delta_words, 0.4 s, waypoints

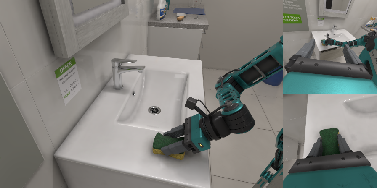R 79 439 368, -75 64 17, 22 0 98, 49. L 419 84 115, -71 26 65, 68 -1 74, 94. Camera 1275, 0 57 82, 100 0 0

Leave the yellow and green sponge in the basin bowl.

R right 2 down 3 near 41 tipaway 0 close 2 L left 1
